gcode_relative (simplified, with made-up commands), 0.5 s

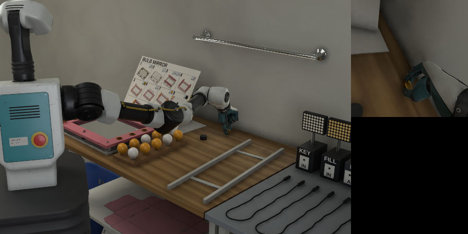R 458 -794 17, -2 -16 -99, 86 -51 7, 19, tips 14 28 124, 24 61 125, 6 63 125, -10 40 62, -21 39 56. Base. Camera -1405 -126 779, 92 -22 -34, -23 -97 -1

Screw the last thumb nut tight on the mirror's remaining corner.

G91 G1 X0.2 Y-0.5 Z12.4 A0.0 B0.0 C0.0 S4.5
M100 (ring) 0.1 1.0 -2.9
M100 (little) -0.6 -0.1 -2.3
